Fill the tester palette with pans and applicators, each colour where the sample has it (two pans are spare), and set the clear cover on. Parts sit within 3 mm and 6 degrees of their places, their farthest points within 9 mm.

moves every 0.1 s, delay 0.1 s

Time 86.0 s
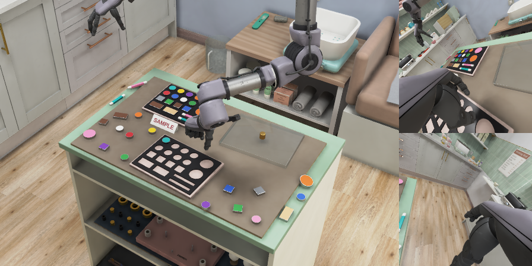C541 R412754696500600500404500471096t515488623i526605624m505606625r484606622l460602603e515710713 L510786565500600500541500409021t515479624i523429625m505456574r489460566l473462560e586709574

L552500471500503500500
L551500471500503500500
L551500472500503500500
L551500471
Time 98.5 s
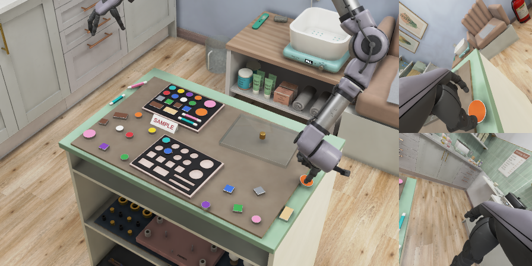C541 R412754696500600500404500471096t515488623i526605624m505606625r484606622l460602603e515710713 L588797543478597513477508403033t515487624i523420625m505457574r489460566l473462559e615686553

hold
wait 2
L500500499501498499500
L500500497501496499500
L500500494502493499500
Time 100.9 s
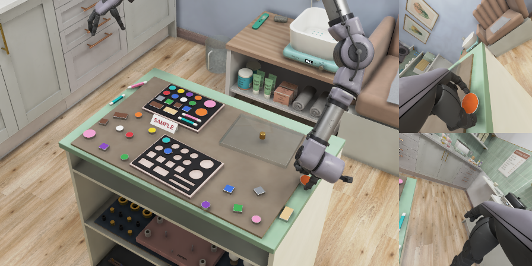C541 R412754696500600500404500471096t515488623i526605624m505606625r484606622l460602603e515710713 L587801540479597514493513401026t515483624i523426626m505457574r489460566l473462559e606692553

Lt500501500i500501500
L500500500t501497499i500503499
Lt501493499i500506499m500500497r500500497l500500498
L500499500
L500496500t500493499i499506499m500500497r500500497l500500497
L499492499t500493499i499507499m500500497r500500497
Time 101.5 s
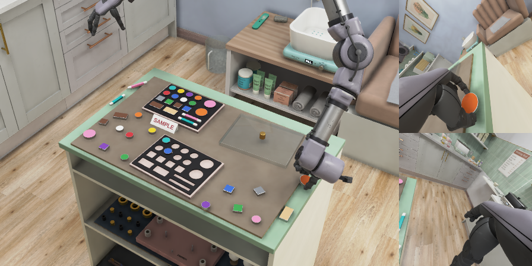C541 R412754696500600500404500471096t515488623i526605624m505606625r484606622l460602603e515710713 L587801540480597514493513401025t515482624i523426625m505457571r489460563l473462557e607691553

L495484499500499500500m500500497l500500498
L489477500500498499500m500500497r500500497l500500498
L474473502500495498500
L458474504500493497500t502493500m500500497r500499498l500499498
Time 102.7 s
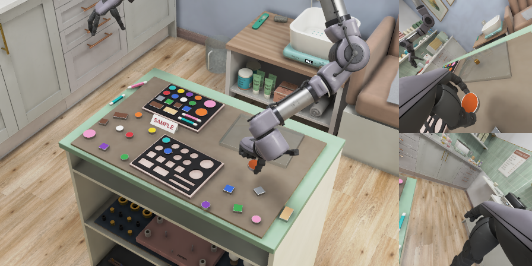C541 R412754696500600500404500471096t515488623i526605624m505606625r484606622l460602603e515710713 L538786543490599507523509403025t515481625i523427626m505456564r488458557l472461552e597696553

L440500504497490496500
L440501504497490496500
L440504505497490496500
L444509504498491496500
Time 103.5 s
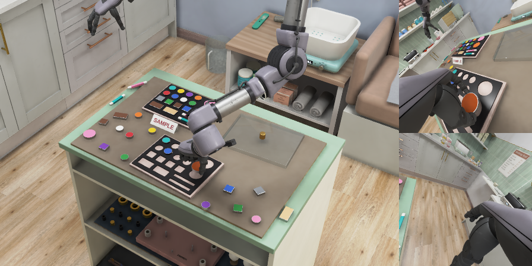C541 R412754696500600500404500471096t515488623i526605624m505606625r484606622l460602603e515710713 L498792545500600501546501411025t515481625i523427626m505456564r488458557l472461552e561705565

L500507500
L500504500
hold
hold
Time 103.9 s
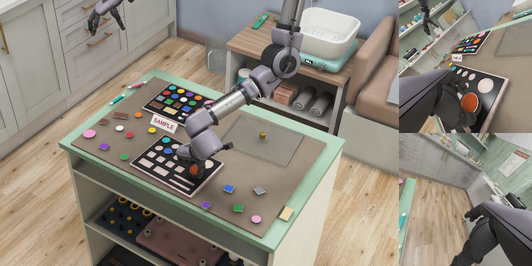C541 R412754696500600500404500471096t515488623i526605624m505606625r484606622l460602603e515710713 L498795545500600500546500411025t515481625i523427626m505456564r488458557l472461552e559705565

hold
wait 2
L500501499
L500502499
L500503499
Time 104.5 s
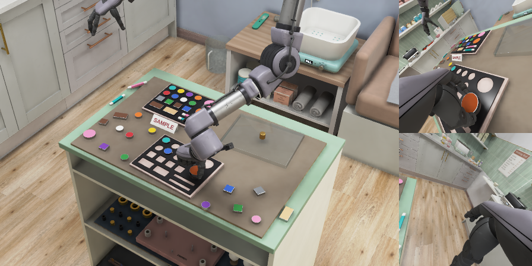C541 R412754696500600500404500471096t515488623i526605624m505606625r484606622l460602603e515710713 L498795545500600500546500411025t515481625i523427626m505456564r488458557l472461552e559705565

L500505500t501495499i500505499
Lt500498500i500502500
L499502500t500501500i500499500
hold
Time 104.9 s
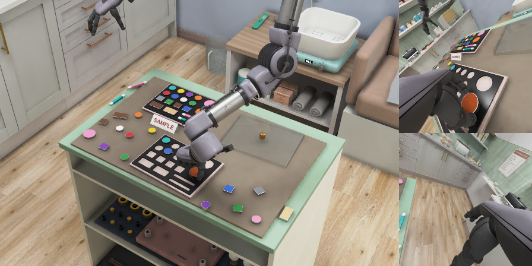C541 R412754696500600500404500471096t515488623i526605624m505606625r484606622l460602603e515710713 L498797544500600500546500411026t515482625i523426626m505456564r488458557l472461552e557705565

Lt500501500i500499500
L500500501t500501500i500499500
Lt500503500i500497500
Lt500503500i500497500
hold
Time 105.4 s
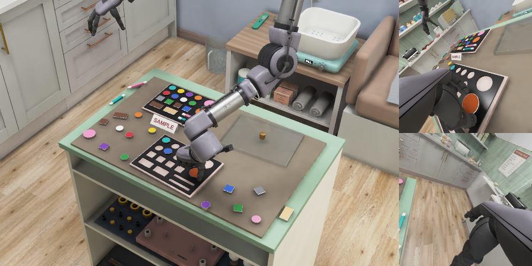C541 R412754696500600500404500471096t515488623i526605624m505606625r484606622l460602603e515710713 L498797545500600500546500411031t514485625i523423626m505456564r488458557l472461552e557705565

hold
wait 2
L500495500
L502489499500499500500t501497500i500502500m500501510r500502509l501502507
L508485496500494500500t501493500i500505500
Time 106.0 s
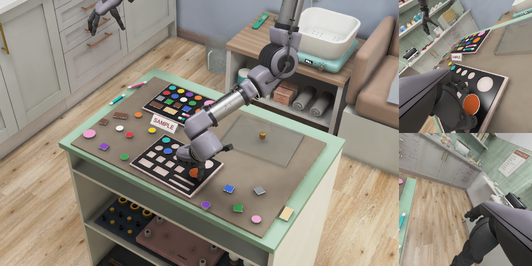C541 R412754696500600500404500471096t515488623i526605624m505606625r484606622l460602603e515710713 L498794545500600500546500411031t515485625i523423626m505456567r488459560l473462554e560705565

L514484493500488500500
L519487491500483500500t500499500i500501500
L521491490500481500500t500495499i500506499m500500499r500500499l500499500
L522496490501479500500t500499500i500501500m500500501r500500499
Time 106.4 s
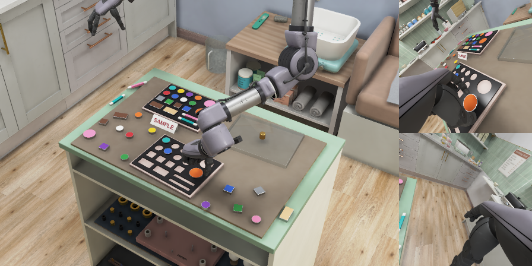C541 R412754696500600500404500471096t515488623i526605624m505606625r484606622l460602603e515710713 L505789541500600499564499423023t515480625i523427625m505457574r489460566l473463559e576705562

L522498490501479500500t500497500i500502500m500499500
L522499490500480501500t500501500i500499500m500500501r500500501l500500501
L522500489500480501500
L522502489500480500500
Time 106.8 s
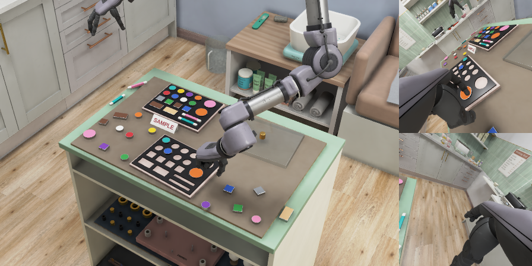C541 R412754696500600500404500471096t515488623i526605624m505606625r484606622l460602603e515710713 L515789537500600500585500448021t515479624i523429625m505457575r489460566l473462560e592701560

L521504490500480500500
L522507490499480500500
L521510490500481500500
L514512493500487500500
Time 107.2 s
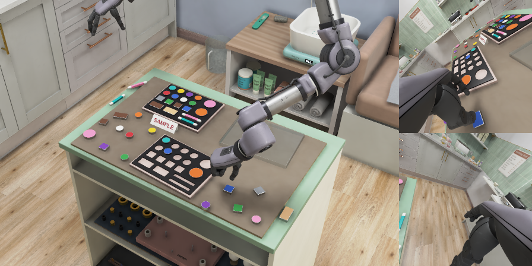C541 R412754696500600500404500471096t515488623i526605624m505606625r484606622l460602603e515710713 L523791533500600500595500470021t515479624i523429625m505457575r489460566l473462560e602698560

L507513496500492500500
L503511499
L501507500
L500503500
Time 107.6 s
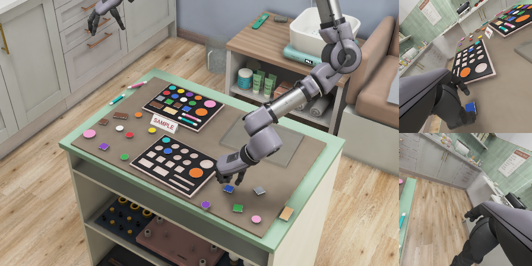C541 R412754696500600500404500471096t515488623i526605624m505606625r484606622l460602603e515710713 L525795532500600500597500477021t515479624i523429625m505457575r489460566l473462560e601699561

L499501500
hold
hold
hold
L500500496
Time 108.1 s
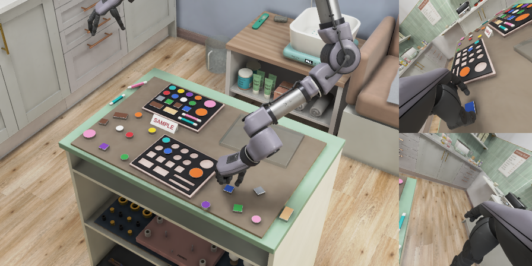C541 R412754696500600500404500471096t515488623i526605624m505606625r484606622l460602603e515710713 L525796532500600500597500477021t515479624i523429625m505457575r489460566l473462560e601700561

L499500493
L499500492
L499500494
hold
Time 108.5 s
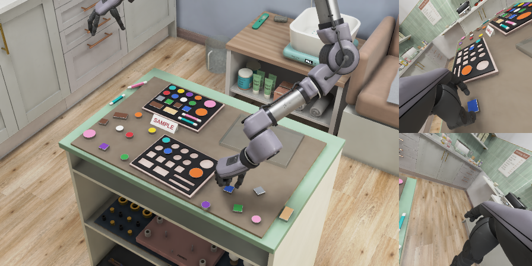C541 R412754696500600500404500471096t515488623i526605624m505606625r484606622l460602603e515710713 L524796529500600500597500477021t515479624i523429625m505457575r489460566l473462560e599699560

hold
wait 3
L500503500
L501506500
L500509501
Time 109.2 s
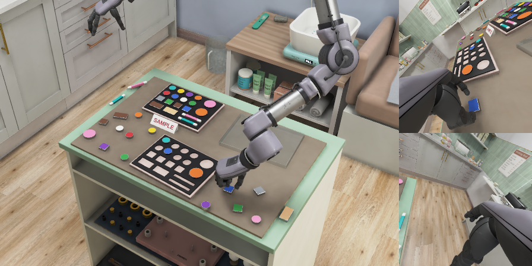C541 R412754696500600500404500471096t515488623i526605624m505606625r484606622l460602603e515710713 L524796529500600500597500477021t515479624i523429625m505457575r489460566l473462560e598700560

L500510501t500498500
L500509500t500495500i500503500
L500505499
L500502499t500496500i500503500
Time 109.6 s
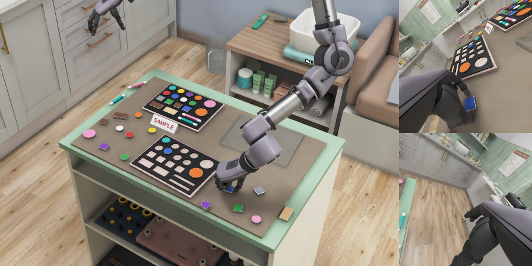C541 R412754696500600500404500471096t515488623i526605624m505606625r484606622l460602603e515710713 L524800529500600500597500477018t515476624i523430625m505457575r489460566l473462560e596701561

L500501500t500496500i500503500
Lt500496500i500503500
Lt500499500i500503500
Lt500497499m500500499r500500499l500500499
Lt501493498i500505498m500500497r500500497l500500497
L501497500
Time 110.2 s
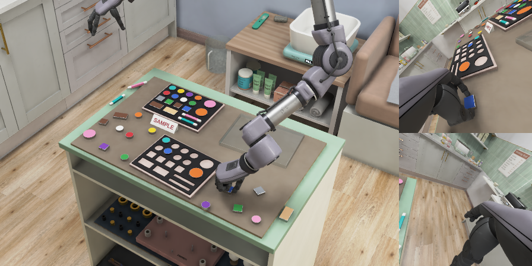C541 R412754696500600500404500471096t515488623i526605624m505606625r484606622l460602603e515710713 L524800529500600500597500477013t515473624i522433625m505457574r489460566l473462559e595701561

L500493500t501493499i500506499m500500497r500500497l500500498
L498486501499501500500m500500497r500500497l500500498
L493480504t500494499m500500497r500500497l500500498
L482476510500502501500i499507498m500500497r500500497l500500498
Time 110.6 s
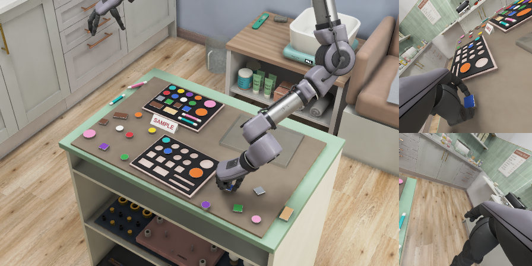C541 R412754696500600500404500471096t515488623i526605624m505606625r484606622l460602603e515710713 L524797529500600499597500476012t515471624i522433626m505457570r489460562l473462556e599700560

L469476516501503501500
L458482522500504500500m500500497r500499498l500499498
L454491524500505500500
L452497526500505500500
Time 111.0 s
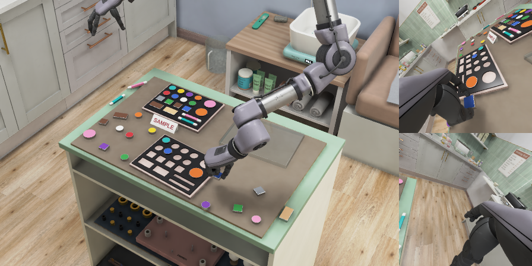C541 R412754696500600500404500471096t515488623i526605624m505606625r484606622l460602603e515710713 L508788538500600500596500471011t514472624i522433625m505456566r488459558l473461553e593704565

L451500526500505500500t502494499m500499498r500499499l500499499
L455504525500505500500
L459508522500505500500
L469511516
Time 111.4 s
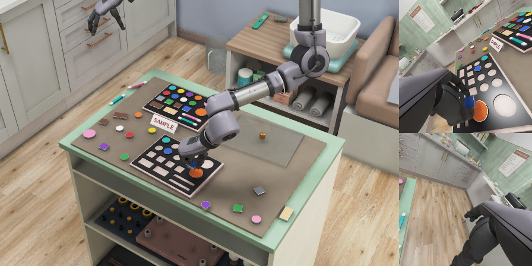C541 R412754696500600500404500471096t515488623i526605624m505606625r484606622l460602603e515710713 L489790548500600500593500464012t515472624i522434625m505456564r488458558l472460552e575710574

L481513510500502500500
L493512504
L498508501
L501505500
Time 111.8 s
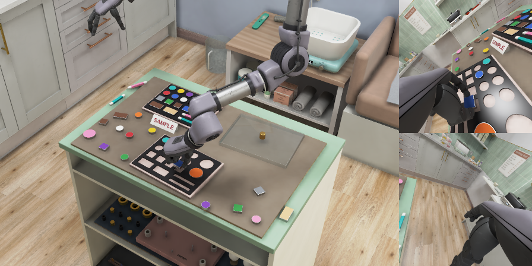C541 R412754696500600500404500471096t515488623i526605624m505606625r484606622l460602603e515710713 L484794550500600500593500462012t515472624i522434625m505455564r488458558l472460552e567711576

L501503500
L500501500
hold
hold
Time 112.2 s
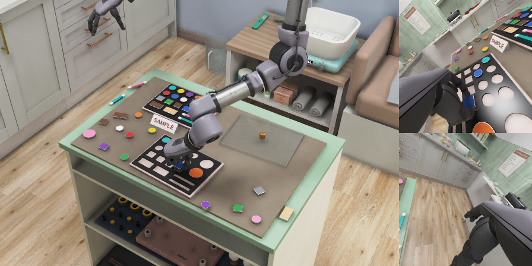C541 R412754696500600500404500471096t515488623i526605624m505606625r484606622l460602603e515710713 L484795550500600500593500462012t515472624i522434625m505455564r488458558l472460552e567711577

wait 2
L500501499500499500500
L501502499
L501504499
L500505500t501495499i500504499
L500504500t500498500i500501500
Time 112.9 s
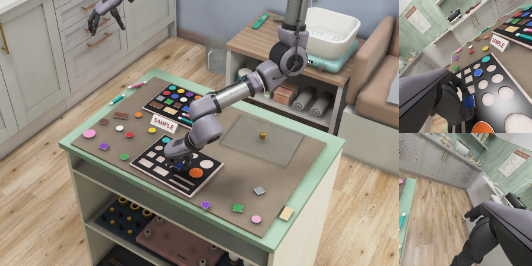C541 R412754696500600500404500471096t515488623i526605624m505606625r484606622l460602603e515710713 L485796550500600500593500463012t515472624i522434625m505455564r488458558l472460552e566711577

L500502500t500501500i500499500
hold
Lt500501500i500499500
Lt500502500i500499500
L501500500t500503500i500498500
Li500499500
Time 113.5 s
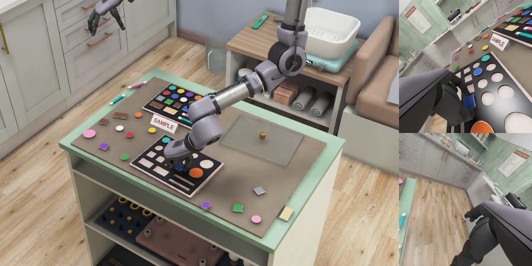C541 R412754696500600500404500471096t515488623i526605624m505606625r484606622l460602603e515710713 L485797550500600500593500463015t515473624i522431625m505455564r488458558l472460552e566711577

hold
Li500501500
Li500502500
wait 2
L500495500
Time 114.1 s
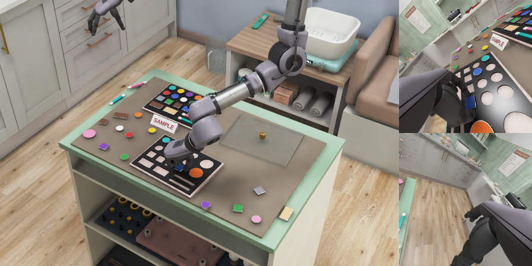C541 R412754696500600500404500471096t515488623i526605624m505606625r484606622l460602603e515710713 L485797550500600500593500463016t515475624i522432625m505455564r488458558l472460552e566711577

L501490499500499500500i500499500
L507483493500497500500t500504500i500497500m500501503r500501503l500501502
L516480486500495500500m500500506r500501505l500501504
L529482475500493500500t500502500i500498500m500501507r500501506l500502505
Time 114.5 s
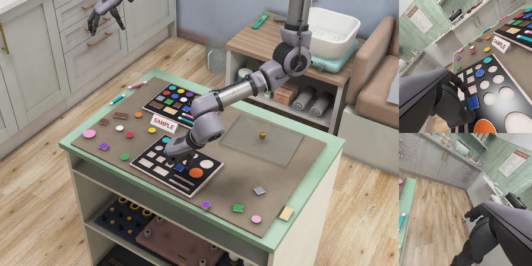C541 R412754696500600500404500471096t515488623i526605624m505606625r484606622l460602603e515710713 L488790547500600500594500467020t515478624i523430625m505456567r489459560l473461554e573710575

L537488467500490500500i500499500m500500506r500501505l500501504
L542493462500488500500i500499500m500500504l500501503
L543497462500488500500r500500502
L543500462500488500500
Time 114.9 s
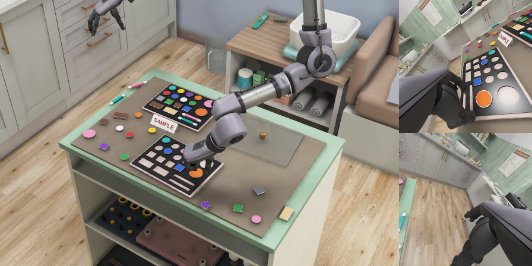C541 R412754696500600500404500471096t515488623i526605624m505606625r484606622l460602603e515710713 L506787531500600500599500483021t515478624i523429625m505456574r489460566l473463559e590705565

L542501462500488500500m500500501
L542502462500488500500
L543504462500488500500
L538510466500489500500
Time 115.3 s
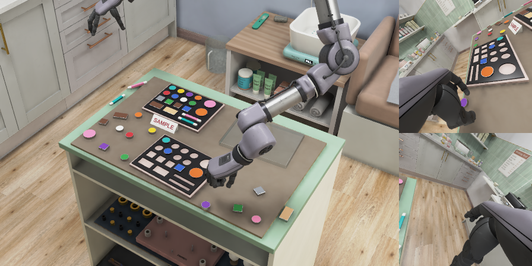C541 R412754696500600500404500471096t515488623i526605624m505606625r484606622l460602603e515710713 L522788517500600500600500499021t515478624i523429625m505456574r489460566l473463559e601696555

L531515472500491500500
L519516483500495500500
L509515492
L502512498
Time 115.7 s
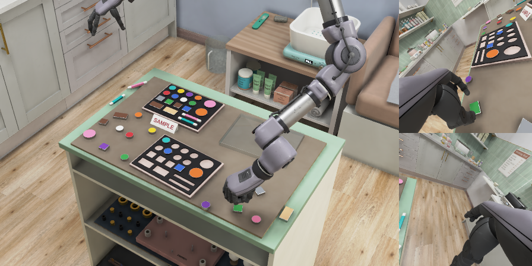C541 R412754696500600500404500471096t515488623i526605624m505606625r484606622l460602603e515710713 L531794509500600500600500507021t515478624i523429625m505456574r489460566l473463559e600694553

L500507500
L500503500
hold
L500500501500499500500
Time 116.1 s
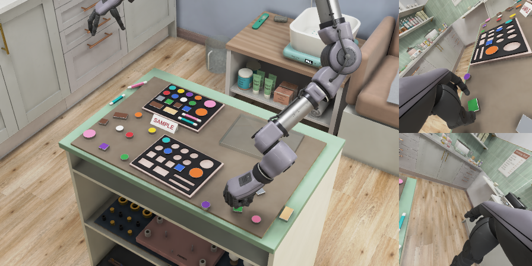C541 R412754696500600500404500471096t515488623i526605624m505606625r484606622l460602603e515710713 L531796509500600500600500507021t515478624i523429625m505456574r489460566l473463559e599695553

L500500500
hold
hold
hold
hold
